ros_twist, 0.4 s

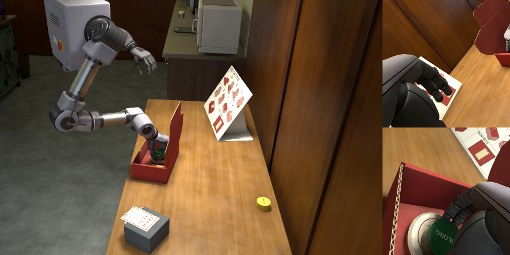R 244 -234 821, 0 0 -100, 96 27 0, 48, tips 15 14 124, 23 77 125, 5 77 126, -12 43 56, -28 40 51. L 401 192 1050, 12 -32 -94, -32 88 -34, 52, tips 15 -13 124, 24 -81 125, 5 -80 126, -14 -81 121, -35 -81 109. Base. Camera -463 -1486 1763, 50 71 -49, 83 -55 5

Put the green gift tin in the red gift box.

right_twist: {linear: {x: 0.000, y: 0.000, z: 0.000}, angular: {x: 0.00, y: 0.00, z: 0.00}}
right_gripper: {position: 0.051}
right_thumb: {thumb_x: -0.002, thumb_y: -0.023, thumb_z: 0.000}
right_index: {index_x: 0.000, index_y: 0.010, index_z: 0.000}
right_middle: {middle_x: 0.000, middle_y: 0.013, middle_z: 0.003}
right_ring: {ring_x: 0.000, ring_y: 0.000, ring_z: 0.000}
right_little: {little_x: 0.000, little_y: 0.000, little_z: 0.000}
left_twist: {linear: {x: 0.000, y: 0.000, z: 0.000}, angular: {x: 0.00, y: 0.00, z: 0.00}}
left_gripper: {position: 0.052}
left_thumb: {thumb_x: 0.000, thumb_y: 0.000, thumb_z: 0.000}
left_index: {index_x: 0.000, index_y: 0.000, index_z: 0.000}
left_middle: {middle_x: 0.000, middle_y: 0.000, middle_z: 0.000}
left_ring: {ring_x: 0.000, ring_y: 0.000, ring_z: 0.000}
left_little: {little_x: 0.000, little_y: 0.000, little_z: 0.000}
cmd_vel: {linear: {x: 0.000, y: 0.000}, angular: {z: 0.000}}
